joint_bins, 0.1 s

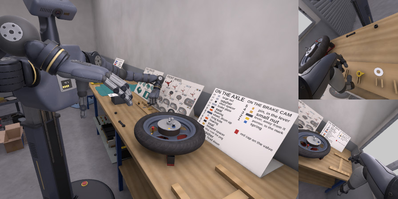R joints 85 79 -60 126 91 -60 15, 470 -241 367, 21 15 -97, 79 55 26, 96, tips 15 -11 124, 21 103 125, 4 105 126, -13 105 122, -28 103 103. L joints 3 67 0 66 101 -103 -118, 344 554 50, 0 -4 -100, 13 99 -4, 15, tips 17 -26 106, 17 -68 108, 6 -43 74, -10 -40 66, -21 -39 60. Torso joints 714. Base. Camera 694 -568 523, -29 89 -34, 95 32 2

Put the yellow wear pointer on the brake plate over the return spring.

128 128 128 128 128 128 128 255 128 128 128 128 128 128 128 128 128 128 128 128 128 128 128 128 129 127 124 128 128 121 40 128 128 128 128 128 128 128 128 128 128 128 128 128 128 128 128 128 128 128
